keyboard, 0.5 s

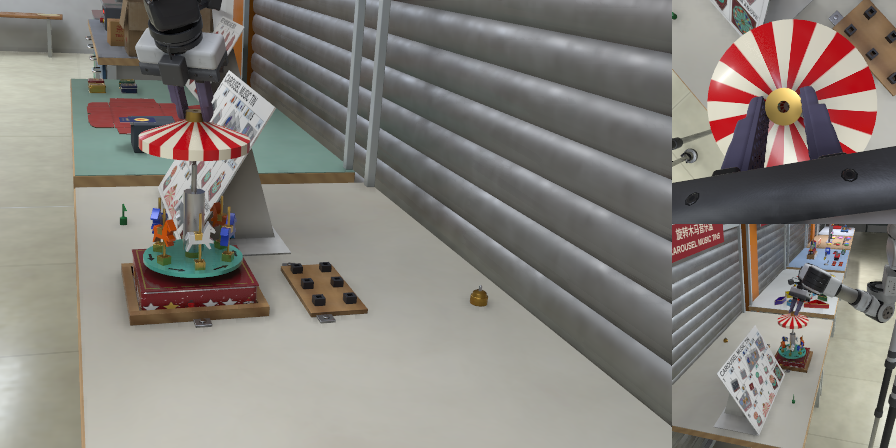R -188 221 1148, 11 87 49, 98 0 -21, 27. Base. Camera 509, 2 31 95, 100 -7 0

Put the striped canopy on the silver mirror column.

> a1 f13 x27
